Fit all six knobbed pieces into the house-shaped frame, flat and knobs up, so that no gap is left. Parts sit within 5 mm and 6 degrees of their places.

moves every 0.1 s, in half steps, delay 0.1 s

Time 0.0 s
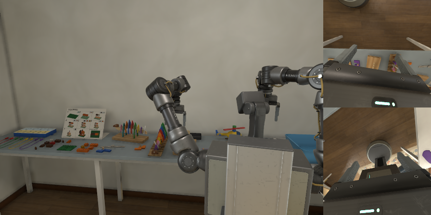C513 R629584523500600500593500463110e653524453 L519607582500600500407500536110e494541523

hold
R500498500 L500498500
R500492500e500492500 L500490500e500492500
R500482500e500482500 L500482500e500482500
R500472500e502472500 L500472500e498472500
R502466498e502464500 L500466498e498464500
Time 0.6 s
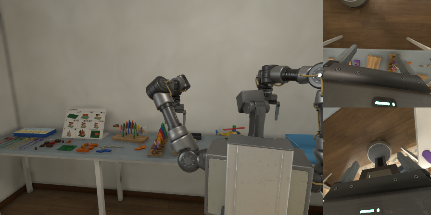C513 R629582523500600500593500463110e653523452 L518605582500600500407500536110e494539523

R502458498e500458500 L500456500e500458500
R500450500e496456499 L500450500e504454499
R500444500e491454497 L502444500e508450497
R500448500e493454497 L502448500e506450497
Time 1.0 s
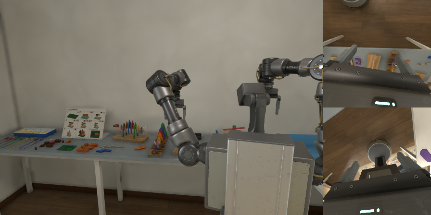C513 R630574523500600500593500463110e652515452 L518596582500600500407500536110e495531523

R500454500e500456500 L500454498e502454500
R500458500e500456502 L500458498e498458500
R500456500e500456500 L500456500e500456500
R500454500e500456498 L500456500e502456500
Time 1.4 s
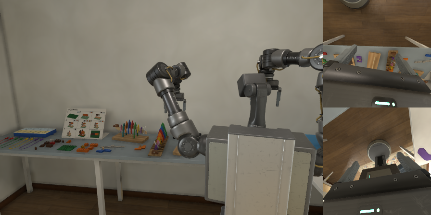C513 R629563523500600500593500463110e652503452 L519585582500600500407500536110e495519523

R500456498e500456500 L500456500e500456500
R500456498e500456500 L500456500e500456500
R500458500e502456502 L500458500e498458500
R500456502e500456500 L500456500e500456500
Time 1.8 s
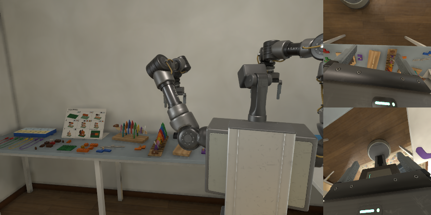C513 R629554522500600500593500463110e652494452 L519576582500600500407500536110e495510523

R500456500e500456500 L500456500e498456500
R502454498e500456500 L500454500e500456500
R502456498e502456500 L500456498e498456500
R500456500e500456500 L502454500e500456500
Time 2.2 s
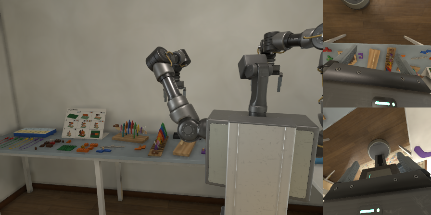C513 R629546523500600500593500463110e652487452 L518568582500600500407500536110e495503523

R500458500e500456500 L502458500e500456500
R500456500e500456500 L500456500e500456500
R500454500e500456500 L500456500e500456500
R500458500e502456502 L500458500e498458500
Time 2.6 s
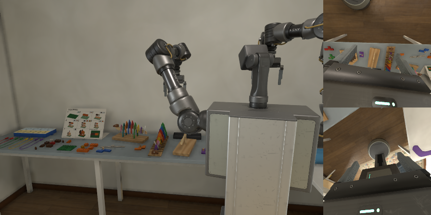C513 R629537523500600500593500463110e652478452 L519559582500600500407500536110e495494523

R500456500e500456500 L500456500e500456500
R500458500e502456500 L500456500e498456500
R500452500e500454500 L500452500e500454500
R502456498e502454502 L500456498e498456500
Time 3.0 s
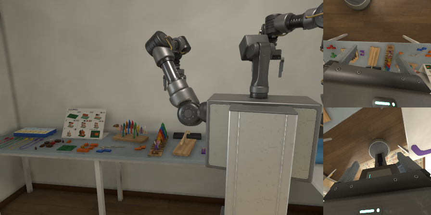C513 R629528523500600500593500463110e652469452 L519550582500600500407500536110e495485523

R500456500e500456500 L500456498e500456500
R500456500e500456500 L500456500e500456500
R500456500e500456500 L500456500e500456500
R500464500e506456501 L502464500e494460501
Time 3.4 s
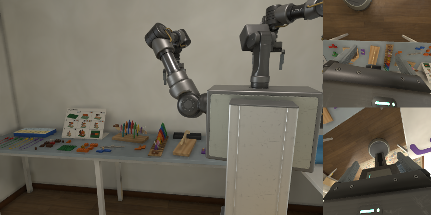C513 R629517523500600500593500463110e652458452 L518540582500600500407500536110e495474523

R502474500e509462505 L502472500e490466504
R502480500e507474503 L500480500e494476503
R500490500
hold
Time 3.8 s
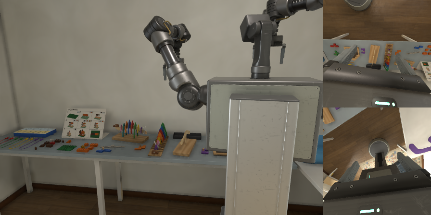C513 R630512523500600500593500463110e653452453 L519535582500600500407500536110e494469523

hold
hold
hold
L498498500
L488496502502498500500
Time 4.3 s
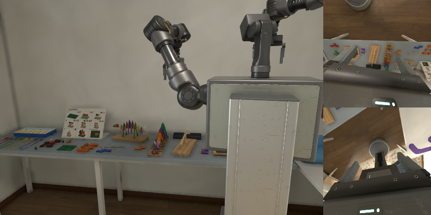C513 R629512523500600500593500463110e653452453 L518535582500600500407500536110e494469523

L468494505506496497500
L444494507507494495500
L422496507509492494500
L402498508511490494500e444514467
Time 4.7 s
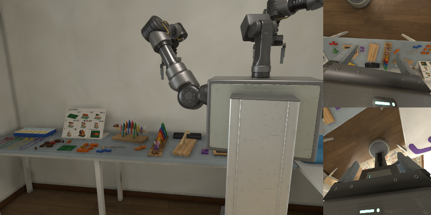C513 R630512523500600500593500463110e653452453 L513534583502600503406501534110e490470521

L385504505513488494500e432520459
L372514501515486491500e423530454
L361530495515486491500e415544454
L350548491512486490500e411558454
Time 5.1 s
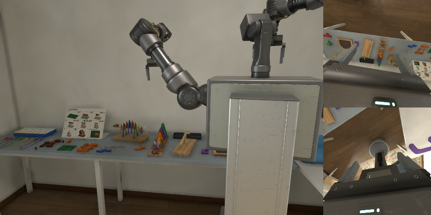C513 R629512523500600500593500463110e653452453 L490535584507599512404503527110e476474514

L349568485510488490500e409570456
L355592480509490490500e410584460
L368616478507492493500e415596466
L387636477505496493500e425606474
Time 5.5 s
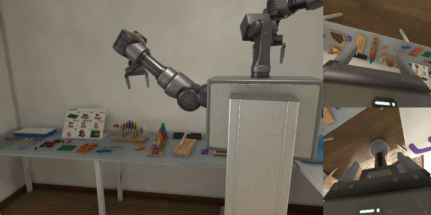C513 R629512523500600500593500463110e653452453 L460548582513597521402509519110e458488505

L407654479501498494500e435616489
L428666482497502494500e447618501
L451676486493506497500e460618515
L474676492492510499500e472618525
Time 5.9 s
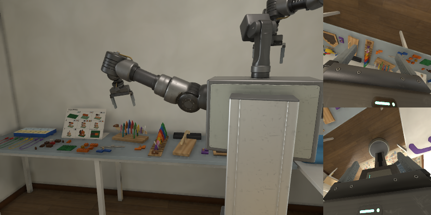C513 R629512522500600500593500463110e653452453 L438583577519596522403515518110e442517503

L498670498490514502500e486612537
L515658506489520504500e498604547
L528642511489524508500e509588555
L538624520491526510500e518574560
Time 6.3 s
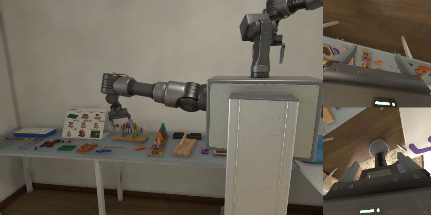C513 R629512523500600500593500463110e653452453 L438613577521597514405517526110e440534509

L541608526492528512500
L541588529494530513500
L540572532494530515500e532546557
L534554533496528515500e532526557
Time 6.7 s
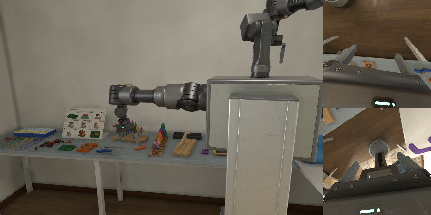C513 R629512523500600500593500463110e653452453 L446636582516599505411512544110e445549522

L529536538498526514500e534514555
L522526533498524514500e532510545
L519518527498520512500e528508536
L514512522500516510500e521506527
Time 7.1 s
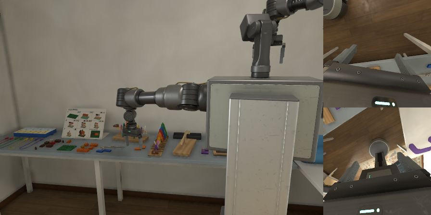C513 R629512523500600500593500463110e653452453 L452645589506600500420505560110e452553532

L509508517501510508500e513502516
L506504511501506506500
hold
L500498500500502500500
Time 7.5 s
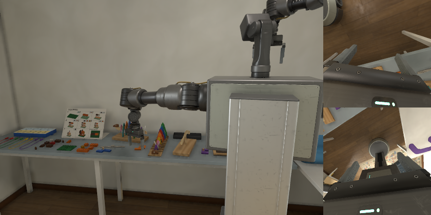C513 R629512523500600500593500463110e653452453 L454647593500600500425500566110e456554537

hold
hold
hold
B500500502
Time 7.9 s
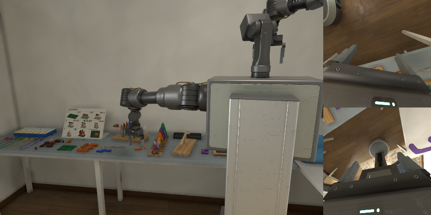C513 R629512523500600500593500463110e653452453 L454647593500600500426500567110e456554537

B500500508
B500500519
L498500498 B500500532
B500500543
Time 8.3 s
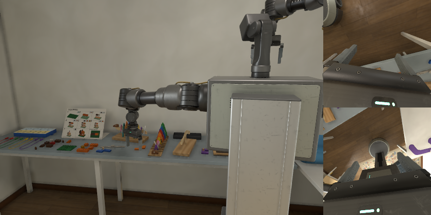C513 R627512524500600500594500467110e653452454 L449647588500600500423500564110e454554534

B500500552
L497500496 B500500561
R498500498 L499500496500498500500 B500500568
L500498498 B500500574
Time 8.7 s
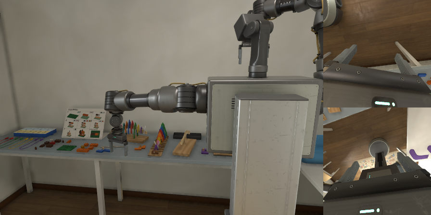C513 R609512531500600500599500485110e648452468 L422647560500600500413500549110e437554506

B500500579
L498500498 B500500580
L500500498 B500500580
R500498500 B500500579
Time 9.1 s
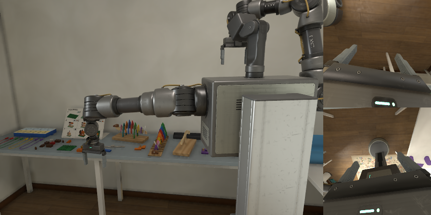C513 R586512534500600500600500508110e639452482 L398647518500600500403500526110e425554470

B500500577
B499500573
B498500567
B498500558
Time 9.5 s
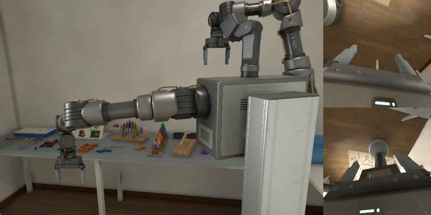C513 R565512536500600499596500529110e629452492 L385647479500600499400500505110e422553434

R508498478 L504498487 B499500550
B500500539
L506498499 B500500528
L505500505 B500500517
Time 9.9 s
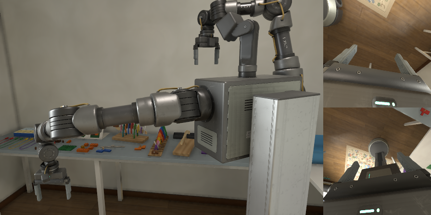C513 R555511529500600500591500540110e624451496 L382647454500600500400500493110e423553415

R505504503 L503502508 B501501505
L502502502500502500500 B506501498
B513500493
L502500500 B521500489
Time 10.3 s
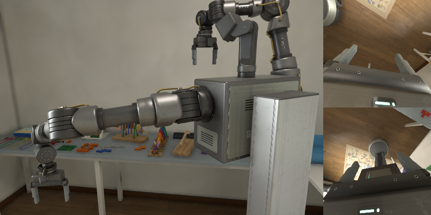C513 R554511530500600500591500542110e622452499 L381647453500600501400500493110e423553414

B528500485
B536500482
B544499478
B550499475
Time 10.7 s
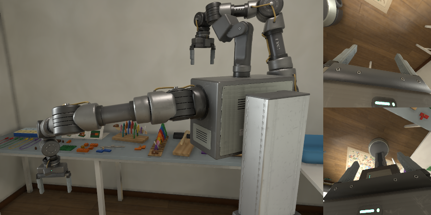C513 R552512543500600500592500538110e618452508 L377647472500600500400500497110e418554430

L502496500 B556499474
B560499473
R504498497 L502498500 B565498469
B568498468
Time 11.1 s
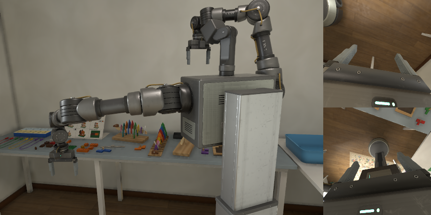C513 R551512570500600500595500530110e613452532 L370647515500600501400500505110e407554474

B572498467
B573498467
B573498466
B574497466
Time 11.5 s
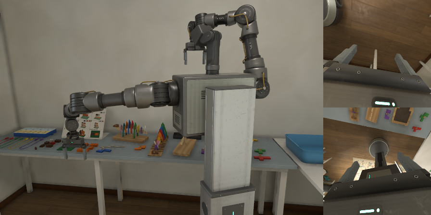C513 R552512599500600500598500521110e611452550 L367647559500600500401500514110e401554508

B572497467
B571498468
B568498471
B565498470
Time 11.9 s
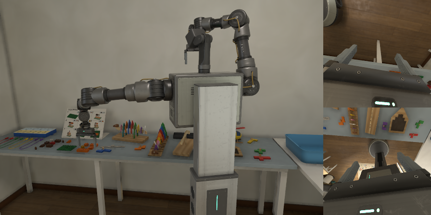C513 R557512633500600500599500511110e610452581 L369647613500600500403500525110e397554565

B560498472
B554498477
B549499479
B542499482
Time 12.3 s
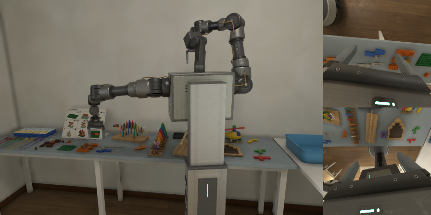C513 R563512656500600500600500503110e612452601 L374647651500600500405500532110e398554601

L499498494 B536499485
B528499487
B521499491
B512499495
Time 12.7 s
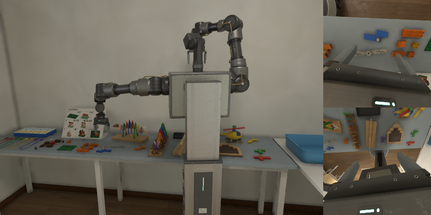C513 R567512669500600500600500499110e614452611 L378647671500600500407500536110e400554619

hold
R499498492
hold
hold
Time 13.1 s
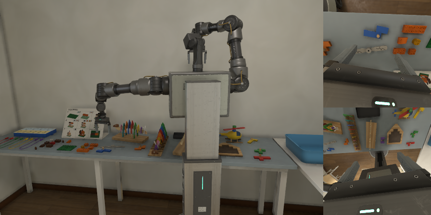C513 R567512669500600500600500499110e614452612 L378647672500600500407500536110e400554621

hold
R503512506500500500460 L500502502500500500460 B500500500
R502560502500500500460 L499516494500498500460
R501612496500500500460 L496532487500496500460
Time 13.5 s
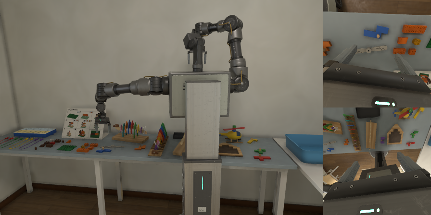C513 R567514670500600500600500499102e614452612 L378647672500600500407500536110e400554621

R502644498500500500460 L495548483500494500500
R502650502500502500460 L495560485500494500460
R500650502500502502467 L496566489498496500460
R500646498500504502500 L497564496500500500467
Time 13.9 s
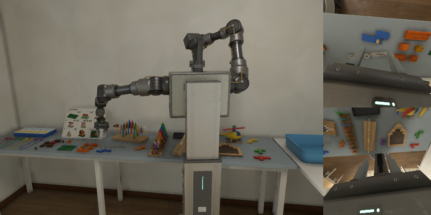C513 R567543669500600500600500498045e622457627 L377658669500600500405500532059e400558621

R501648496 L498554498
R503648493500506500500e473554582 L500542498
R505648493500508500500e463560581 L502524500
R507646493500512500500e461568582
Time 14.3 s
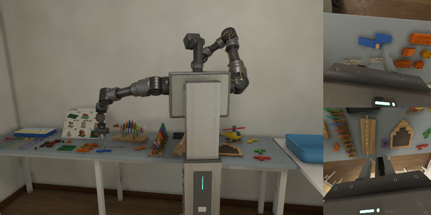C513 R567577668500600500600500494033e618470649 L376669668500600500406500533033e403565624

R509646490500516502500e459580584
R510648486500520502500e455594583
R511646484500524500500e463610583
R515646479500530500500e480636588
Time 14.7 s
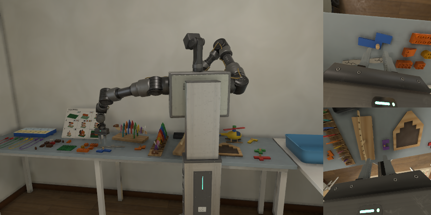C513 R569604666500600499598500483033e611483662 L376669668500600500405500533033e403564624

R518644475502538500500e499658587
R521642470502546502500e511676575
R525642465502552502500e522688559
R528640463500558500500e531690539
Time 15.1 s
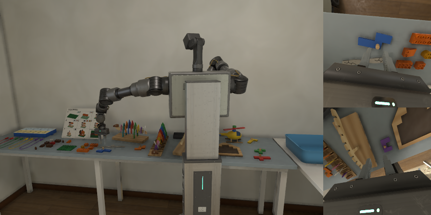C513 R573637660500600500587500451033e611524682 L376669668500600500405500533033e403564624

R529640459500560500500e542696519
R526630461502556500500e540680499
R519606470502540500500e534640488
R513578484500524500500e533604482
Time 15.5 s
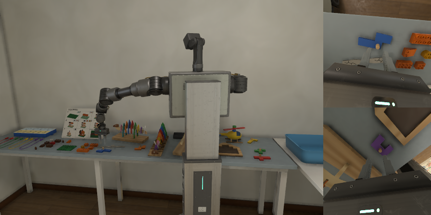C513 R578664652500600500563500423033e619560684 L376669668500600500405500533033e403564624

R505540495500510500500e524558488
R502514498
hold
hold
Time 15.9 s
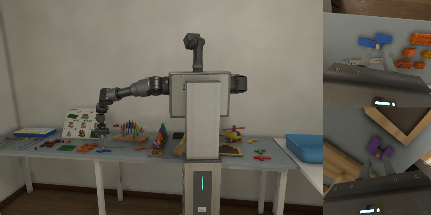C513 R579669651500600500560500420033e622568682 L376669668500600500405500533033e403564624

hold
R500504498
R500510498 L500500500
R499524496
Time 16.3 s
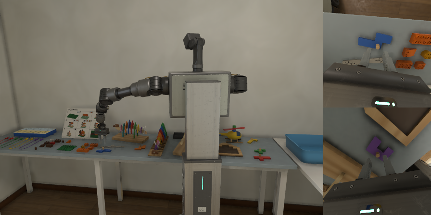C513 R579669651500600500560500420033e622568682 L376669668500600500405500533033e403564624

R499534496
R499542496
R500540498e508540487
R502530500e514538486
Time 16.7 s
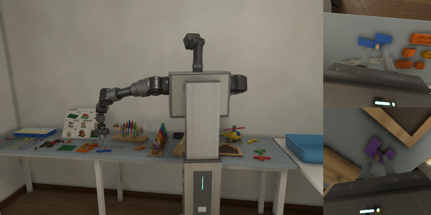C513 R578677650500600500560500420033e622575680 L376669668500600500405500533033e403565624

R502516500e514530487
R500506500e507516493
Re504506497
hold
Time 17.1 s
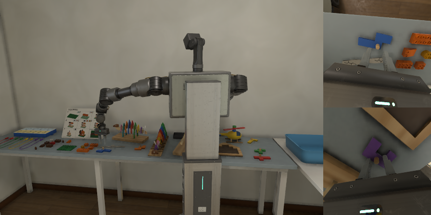C513 R579680650500600500560500420033e624579678 L376669668500600500405500533033e403565624

R500500500502500500467
R500500500
R500500500500500500500
hold
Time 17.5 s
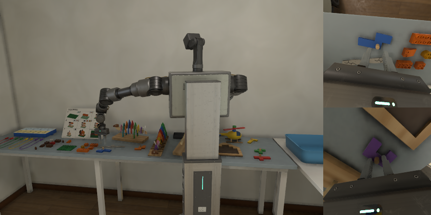C513 R578680650500600501560500420020e624579678 L376669668500600500405500533033e403564625

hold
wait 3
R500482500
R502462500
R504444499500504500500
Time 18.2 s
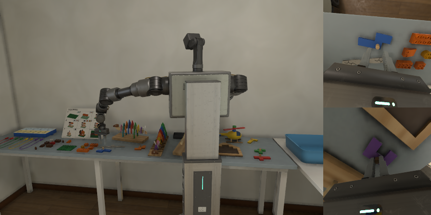C513 R578679650500600500560500420013e624578678 L376669668500600500405500533033e403565625

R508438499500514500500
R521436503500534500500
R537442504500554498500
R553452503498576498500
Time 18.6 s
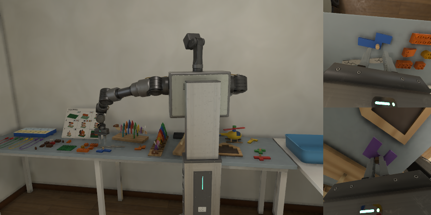C513 R581665651500600501546501411000e628567682 L376669668500600500405500533033e403565625

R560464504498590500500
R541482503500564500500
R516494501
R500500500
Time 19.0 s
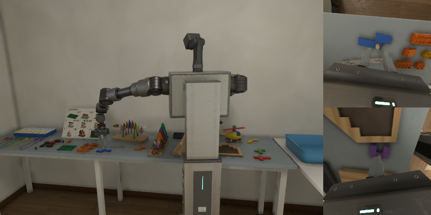C513 R591659651500600500501500400000e637564681 L376669668500600500405500533033e403565625

hold
R498502500500502500533
R500508500500508500500
R494516499500520500500
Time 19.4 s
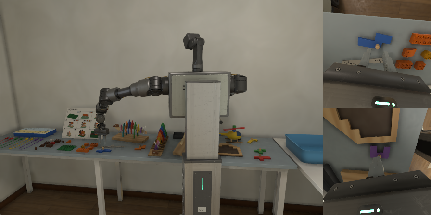C513 R590659652500600500498500400009e637565681 L376669668500600500405500533033e403564624

R483524497500544500500
R473528494500564500500
R469528495500576500500
R471528495500570500500
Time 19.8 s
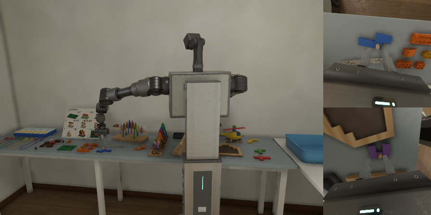C513 R587663651500600500472500404033e634569680 L376669668500600500405500533033e403564625

R481522497500546500500
R489518498500526500500
hold
R500504500
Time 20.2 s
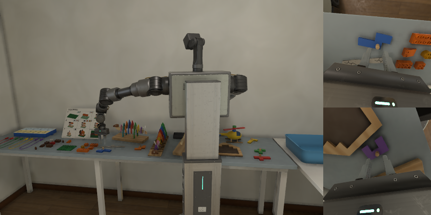C513 R583668650500600499439500421033e630575679 L376669668500600500405500533033e403564624

hold
hold
R502502500502500502500
R502510500
